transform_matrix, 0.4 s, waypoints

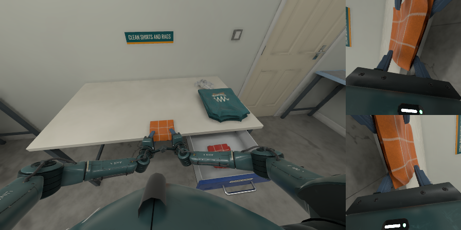R 552 -54 800, 92 22 -33, 34 -1 94, 56. L 547 56 800, 92 -22 -34, -35 -1 -94, 55. Base. Head -7 43. Camera 112 -10 1380, 73 -9 -68, -12 -99 0
right matrix: -0.199 0.343 0.918 0.552 0.976 -0.014 0.217 -0.054 0.087 0.939 -0.332 0.800; gripper: 0.056
left matrix: -0.201 -0.349 0.915 0.547 -0.976 -0.009 -0.218 0.056 0.084 -0.937 -0.339 0.800; gripper: 0.055
base: 0.000 0.000 0.000
head: -0.120 0.749

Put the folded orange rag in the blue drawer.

right matrix: -0.199 0.344 0.918 0.538 0.976 -0.012 0.216 -0.055 0.085 0.939 -0.333 0.804; gripper: 0.040
left matrix: -0.201 -0.349 0.915 0.534 -0.976 -0.009 -0.218 0.057 0.084 -0.937 -0.339 0.804; gripper: 0.040
head: -0.122 0.750
